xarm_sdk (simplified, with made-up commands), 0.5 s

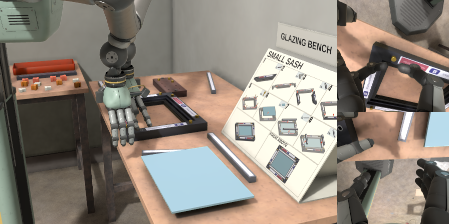R 309 -216 79, 0 0 -100, 25 -97 0, 99, tips 0 -59 145, 23 58 147, 0 58 147, -23 58 147. L 332 -64 59, -1 0 -100, -51 86 0, 19, tips 0 19 129, 23 -102 129, 0 -17 130, -23 -103 129. Base. Camera 365 -1301 548, 8 93 -35, 100 -9 -1
right.set_servo_cartesian([309.4, -216.2, 79.4, -179.8, -0.1, 14.2])
right.set_gripper_position(668)
right.move_thumb(0.0, -59.1, 145.0)
right.move_index(23.0, 57.6, 147.1)
right.move_middle(0.0, 57.7, 146.9)
right.move_ring(-23.0, 57.6, 146.6)
left.set_servo_cartesian([331.6, -63.9, 59.2, 179.8, -0.3, -149.4])
left.set_gripper_position(130)
left.move_thumb(0.0, 19.5, 128.9)
left.move_index(23.0, -102.4, 129.4)
left.move_middle(0.0, -17.5, 130.3)
left.move_ring(-23.0, -102.7, 129.0)
base.move(0.0, 0.0, 0.0)

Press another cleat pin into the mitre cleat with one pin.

right.set_servo_cartesian([309.9, -220.6, 78.5, -179.8, -0.1, 14.2])
right.set_gripper_position(672)
right.move_thumb(0.0, -59.5, 145.0)
right.move_index(23.0, 58.0, 147.0)
right.move_middle(0.0, 58.3, 146.8)
right.move_ring(-23.0, 57.7, 146.5)
left.set_servo_cartesian([334.3, -57.7, 74.4, 179.7, -0.3, -148.7])
left.set_gripper_position(132)
left.move_thumb(0.0, 19.5, 129.3)
left.move_index(23.0, -102.8, 129.2)
left.move_middle(0.0, -18.4, 130.0)
left.move_ring(-23.0, -103.1, 129.5)
base.move(-0.1, -0.1, 0.0)
